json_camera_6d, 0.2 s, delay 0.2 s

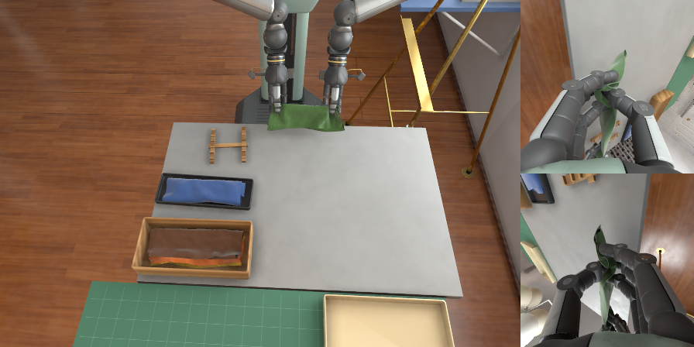R 60 -225 1326, 5 92 38, 6 -38 92, 0, tips 0 -5 144, 23 -1 143, 0 11 149, -23 -2 143. L 245 -216 1312, -4 93 38, -7 37 -93, 0, tips 0 1 144, 23 5 143, 0 -16 149, -23 6 143. Base. Camera 1870, -4 -54 -84
{"right": {"position": [0.060, -0.225, 1.326], "rotation": [-0.997, 0.025, 0.077, 0.062, -0.380, 0.923], "gripper": 0.000, "thumb": [0.000, -0.005, 0.144], "index": [0.023, -0.001, 0.143], "middle": [0.000, 0.011, 0.149], "ring": [-0.023, -0.002, 0.143]}, "left": {"position": [0.245, -0.216, 1.312], "rotation": [0.997, 0.063, -0.052, -0.072, 0.372, -0.925], "gripper": 0.000, "thumb": [0.000, 0.001, 0.144], "index": [0.023, 0.005, 0.143], "middle": [0.000, -0.016, 0.149], "ring": [-0.023, 0.006, 0.143]}, "base": [0.000, 0.000, 0.000]}

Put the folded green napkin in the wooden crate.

{"right": {"position": [0.058, -0.227, 1.299], "rotation": [-0.997, 0.022, 0.076, 0.061, -0.403, 0.913], "gripper": 0.000, "thumb": [0.000, 0.008, 0.137], "index": [0.023, -0.001, 0.143], "middle": [0.000, -0.006, 0.142], "ring": [-0.023, -0.002, 0.143]}, "left": {"position": [0.243, -0.218, 1.284], "rotation": [0.997, 0.064, -0.050, -0.071, 0.396, -0.916], "gripper": 0.000, "thumb": [0.000, -0.013, 0.136], "index": [0.023, 0.006, 0.143], "middle": [0.000, 0.002, 0.143], "ring": [-0.023, 0.007, 0.142]}, "base": [0.000, 0.000, 0.001]}
